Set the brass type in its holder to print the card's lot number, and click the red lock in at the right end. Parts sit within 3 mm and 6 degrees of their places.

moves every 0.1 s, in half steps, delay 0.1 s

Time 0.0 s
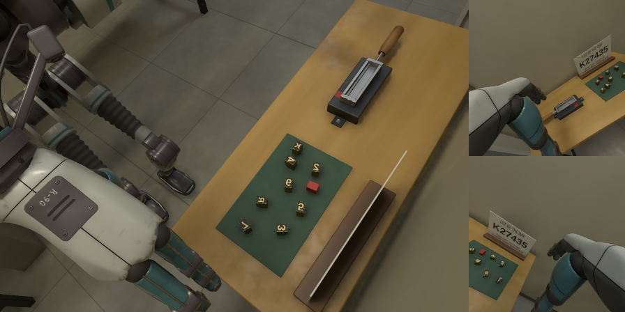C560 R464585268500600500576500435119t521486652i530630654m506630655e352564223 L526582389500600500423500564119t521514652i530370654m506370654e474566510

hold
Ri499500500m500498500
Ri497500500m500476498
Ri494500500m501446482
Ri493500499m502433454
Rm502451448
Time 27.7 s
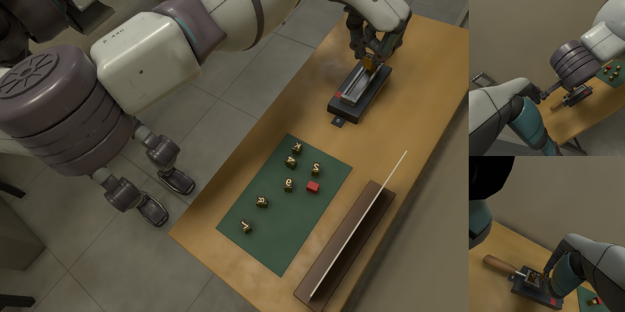C560 R548620362504600498572495430006t522539653i524574655m509556579e442563302 L532582409500600500423500564119t521514652i529370653m506370654e456559521

R500500500500502500500
hold
hold
hold
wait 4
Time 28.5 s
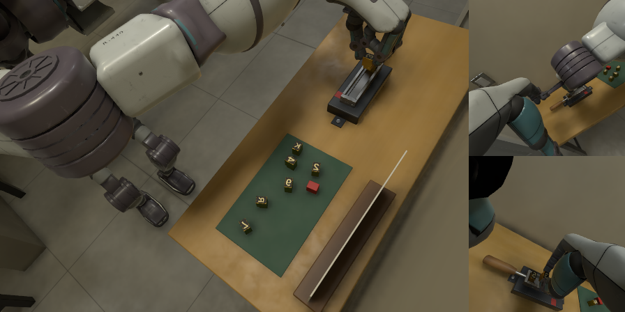C560 R548620362505600497571494430006t522539653i524574655m509556579e442563302 L532582409500600500423500564119t521514652i530370653m506370654e456559521

R504506506502496508500 Li500502500
R509514509505490512500
R510518507
R506516502
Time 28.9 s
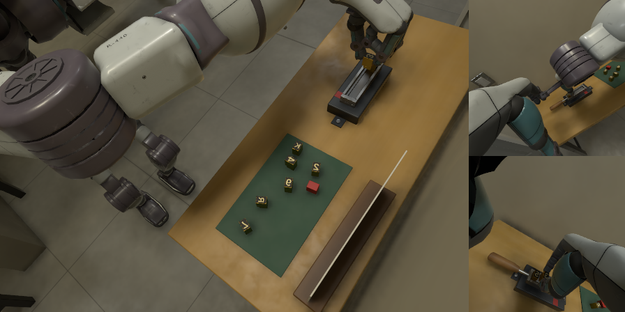C560 R549622363502600500575498434006t522539653i524574655m509556579e442565302 L532582409500600500423500564119t521514652i529371653m506370654e456559521

R504514500 Li501503501
R504510500498502504500 Li501505502
R504508504 Li501507502
R504508504 Li502508502
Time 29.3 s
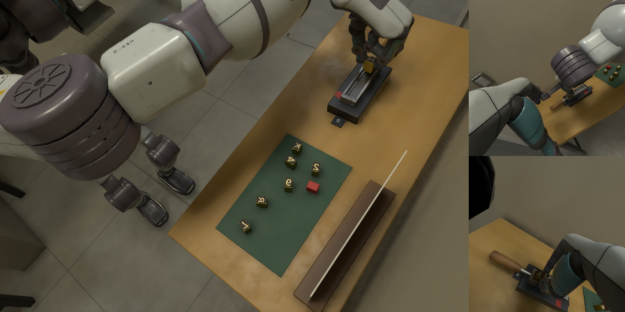C560 R550624363502600500576499435006t522539653i524574655m509556579e442567302 L533582409500600500423499564119t521514652i529371653m506370654e456559521

R504510504 Li502509502
R502508504e507514516 Li502508502
Li502508502e496496500
Li502508502
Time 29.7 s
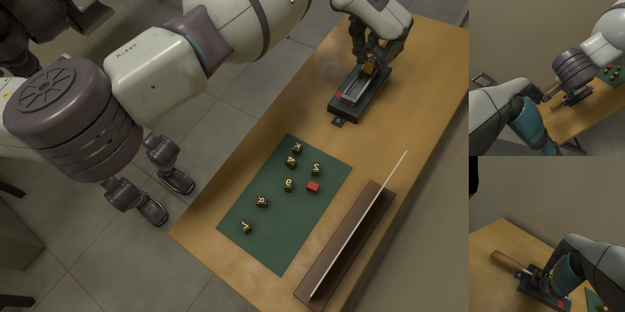C560 R550626363503600500576498435006t522540653i524574655m509556579e443568302 L533583409500600500423499564119t521514652i529378655m506370654e456560520

hold
Li502507502
R502504502t502510497i502490497 Li502507502
R502504500t501503499i501497499 Li502507502
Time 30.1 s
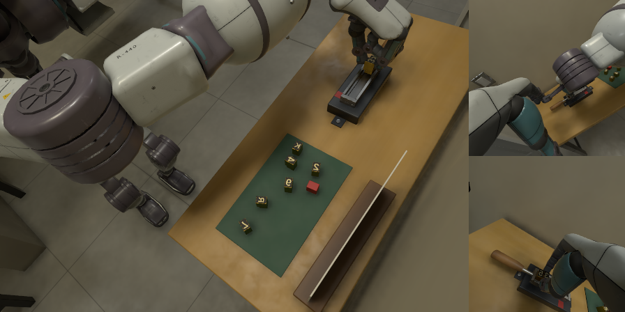C560 R550626363503600500576497435006t522540653i524575655m509556579e443569302 L533582409500600500423500564118t521514652i529380656m506370654e456559521

R500504500t500499500i500501500
hold
Rt500499500 Li501507501
Rt500498500i500500499 Li501505501
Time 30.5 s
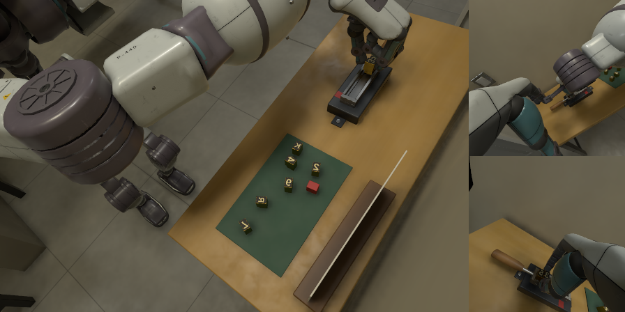C560 R550626364503600499577497436008t522539653i524577655m509556579e443569302 L533582409500600500423500564117t521514652i530381656m506370654e456559521

R500498498t500496500i500502499 Li501503500
R496486492t500495500i499505499m500499503 Li501502500
R487474483i499505500m500499504 Li501501500
R464474462500506506500t500499500m500498509
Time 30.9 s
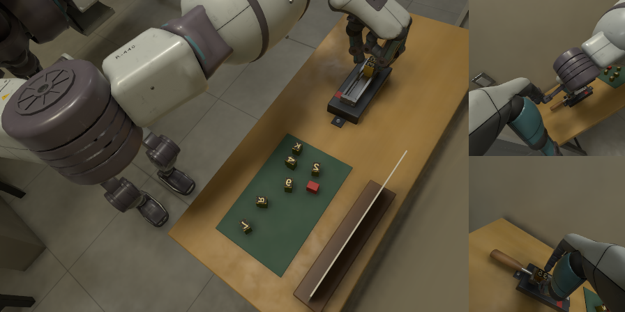C560 R549624363503600499576497435013t522534653i523580654m509555580e442568302 L533582409500600500423500564117t521514652i530382656m506370654e456559521

R438482440500506504500i500501500m500497506e467484424
R417492419500506502500m500497506e452484397 Li500491498
R404496408i500499500m500499504e441486387 Li499488498
R400500404500504500500e433488386 Li499489498
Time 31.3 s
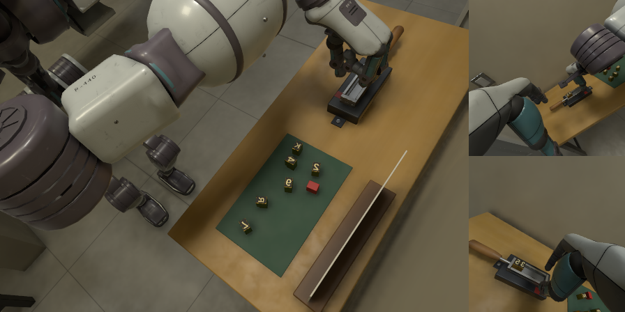C560 R536621350502600499574497433013t522534653i523582654m509552589e436565287 L532583409500600500423500564119t521514652i531378655m506370654e456559521

R400504404498504500500e427494390
R402516406498504502500m499501502e423500397
R408524412500504502500e424506407
R421528425m500501502
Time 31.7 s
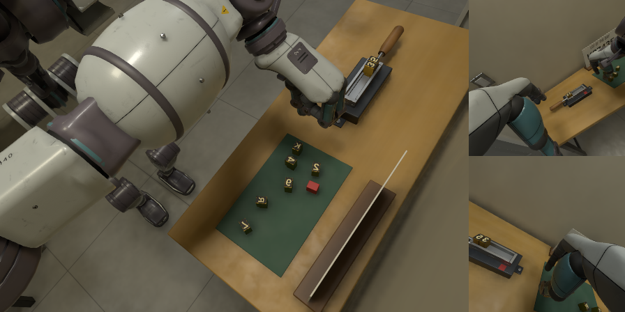C560 R516623330504600498572496431013t522534653i523582655m509553591e421564264 L532582409500600500423500564119t521514652i530372654m506370654e456559521

R436526442500502500500m500502501
R455520461
R472514476498502502500
hold
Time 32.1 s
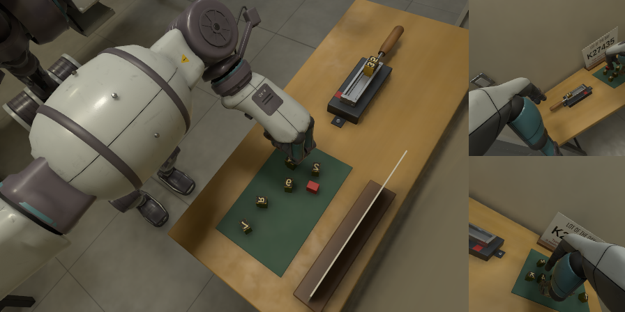C560 R504628319505600498571495430014t522534653i523582655m508554592e409567250 L532582409500600500423500564119t521514652i530372654m506370654e456559521

R498502498
hold
hold
hold
R508510496500498502500e500498500
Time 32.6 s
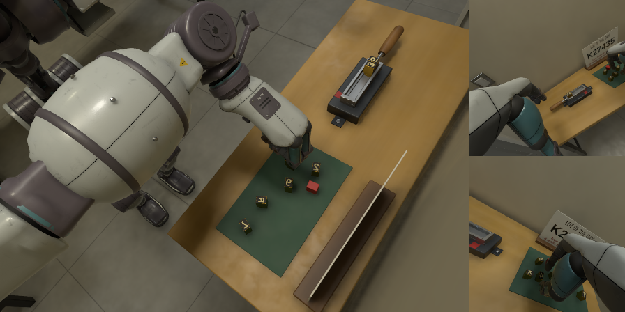C560 R503628318504600498571496430014t522534653i523582655m508555592e408567249 L532582409500600500423500564119t521514652i530372654m506370654e456559521

R516520493502498504500
R514528493
R506530498t500501500
R500524500t500504500i501496500
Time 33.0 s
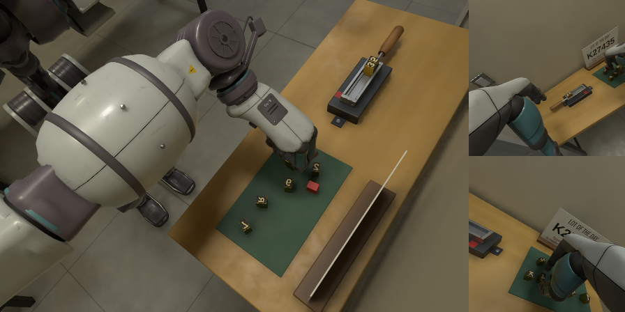C560 R505631317502600499572498430014t522534653i523582655m508555592e408568250 L532582409500600500423500564119t521514652i530372654m506370654e456559521

R500516500
R500508500t499504500i500496500
R500506500t500504500i500496500
Ri500496500
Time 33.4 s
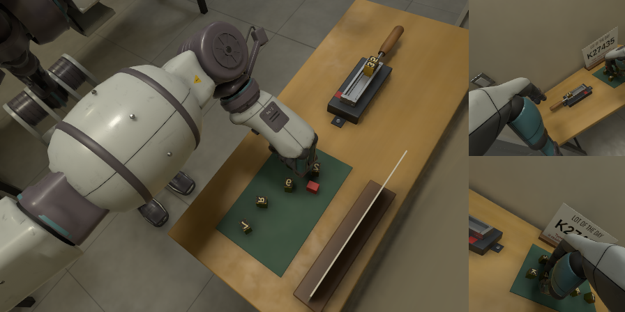C560 R505635317502600499572498430008t522538653i524578655m508555593e409571249 L532582409500600500423500564119t521514652i530372654m506370654e456559521

Rt500499500i500501500
Rt501504499i501496499m500500499
Rt501510497i502490497m500499496
R500498500t501513496i502487496
R500488500m500500496
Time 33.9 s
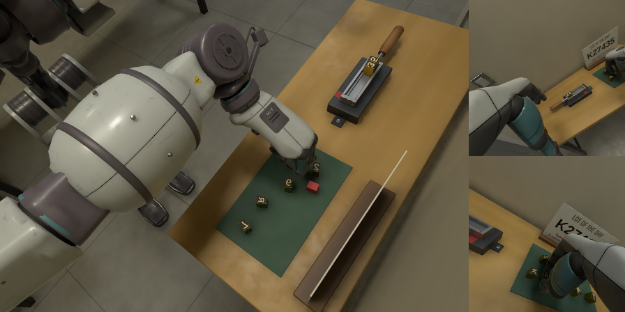C560 R505636317502600499572498430005t522540653i524576655m508555591e409571249 L532582409500600500423500564119t521514652i530372654m506370654e456559521

R502474502t501513496i502487496m500500496e498480502
R511462511t501512497m500500496
R524454527m500500496
R552454555m500500496e549478553
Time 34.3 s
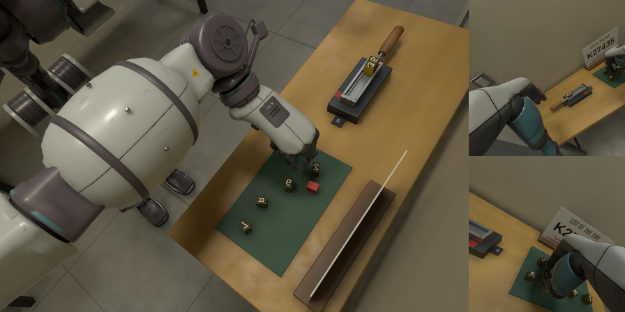C560 R506632317502600499572498430004t521541652i524576654m509554587e409568250 L532582409500600500423500564119t521514652i530372654m506370654e456559521

R577454577498502500500e571472582
R594462596i501488496m500500496e585478603
R599472602498500498500e583488613
R596486600e577500615
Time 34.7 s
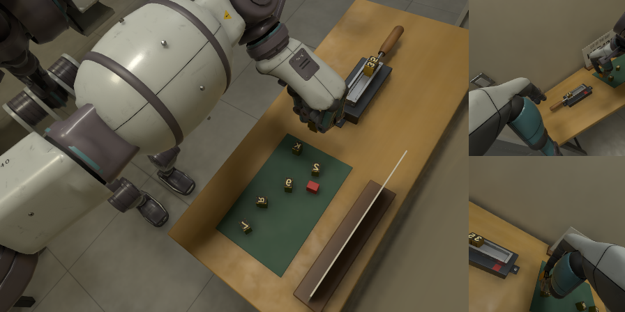C560 R518623329502600498571498430004t521541653i524575654m509554582e423563266 L532582409500600501423500564119t521514652i530372654m506370654e456559521

R592494594500502496500t502513496m500501498e569506614
R581500583e554508603
R566500568e541508586
R545502545e526506559
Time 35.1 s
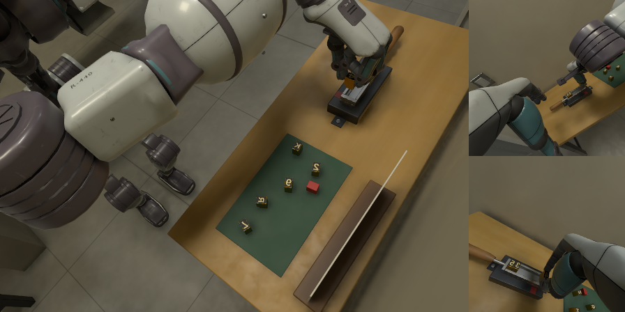C560 R539620352502600498570497429005t521541653i524576654m509555579e437564290 L532582409500600501423500564119t521514652i530372654m506370654e456559521

R528500526
R513498509500500496500
hold
hold
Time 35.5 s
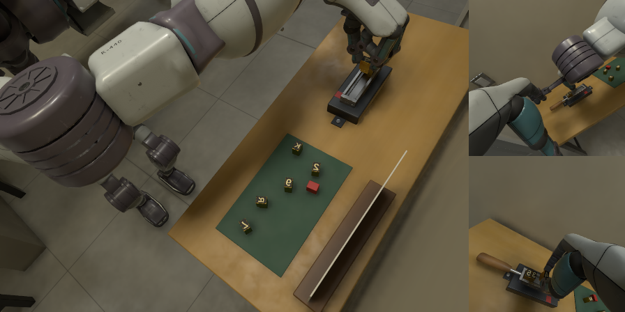C560 R546620359502600498570497429005t521541653i524576654m509555578e441565299 L532582409500600500423500564119t521514652i530372654m506370654e456559521

hold
hold
R502514504500498498500
R504526506500496496500
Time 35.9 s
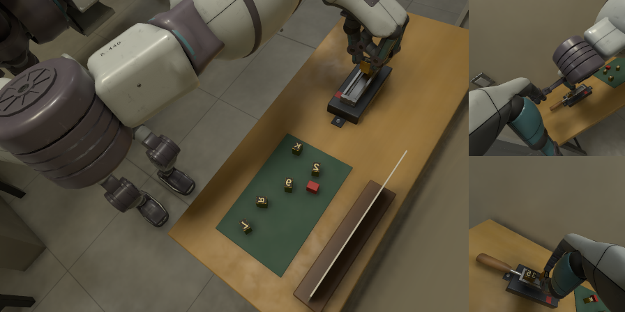C560 R546620359503600498570496429005t521541653i524576654m509555578e441565299 L532582409500600500423500564119t521514652i530372654m506370654e456559521

R504528506
R504520502
R504512500
R504508500
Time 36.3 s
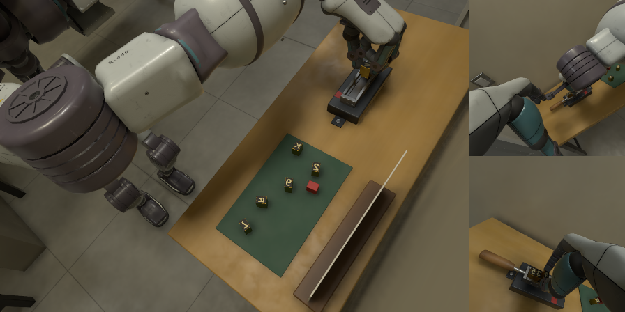C560 R547625360505600498572495430005t521541653i524576654m509555578e441568299 L532582409500600500423500564119t521514652i530372654m506370654e456559521

R504506502
R502508504
R502510504
R502508504
